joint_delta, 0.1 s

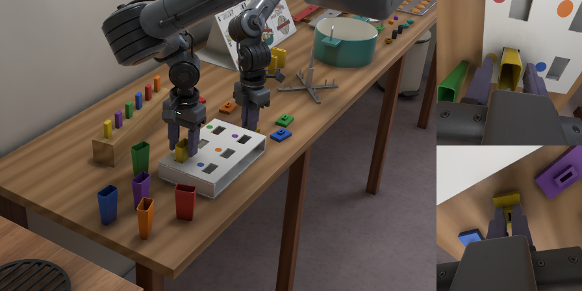R joints 53 29 -110 96 -54 -35 81, 292 -126 23, 0 0 -100, 94 -33 0, 12. L joints 57 33 -101 100 -64 -32 59, 339 145 82, 0 0 -100, -100 5 0, 44. Torso joints 743. Base. Camera -379 1350 969, 39 -75 -53, -88 -48 4

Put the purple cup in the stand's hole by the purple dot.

R520500504531467500538488 L515519509534474505520500 T502 B500500500
